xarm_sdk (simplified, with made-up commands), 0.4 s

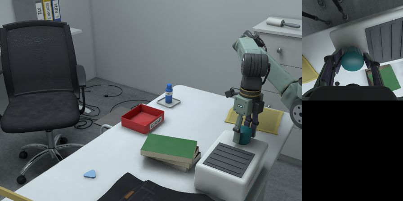R 396 194 128, 0 0 -100, 27 96 0, 61. Base. Camera 158 1101 694, 50 -74 -45, -83 -56 1
arm.set_servo_cartesian([396.3, 193.6, 128.4, 180.0, -0.1, 164.6])
arm.set_gripper_position(432)
base.move(0.0, 0.0, 0.0)

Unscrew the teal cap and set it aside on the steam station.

arm.set_servo_cartesian([396.4, 193.6, 128.3, 180.0, -0.1, 164.8])
arm.set_gripper_position(289)
base.move(0.1, -0.1, 0.0)
